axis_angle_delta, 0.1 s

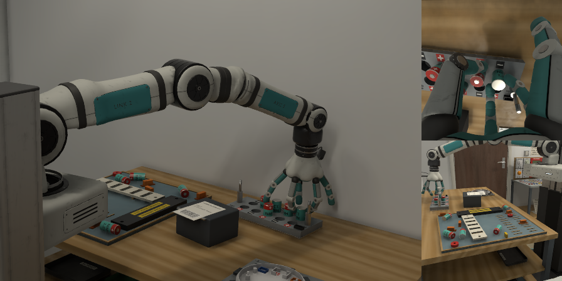R 748 -318 57, 9 5 -99, -88 -46 -11, 38, tips 0 -24 144, 90 -29 145, 19 22 146, -19 21 145, -89 -29 145. Base. Camera -782 -792 644, 87 43 -26, 45 -89 4

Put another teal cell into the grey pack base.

position: 0.0 0.0 0.0; gripper: 2.3; thumb: 0.0 0.0 0.0; index: 0.0 0.0 0.0; middle: -0.4 -0.1 -0.1; ring: 0.4 -0.1 -0.1; little: -0.1 0.0 0.0
base: 0.0 0.0 0.0
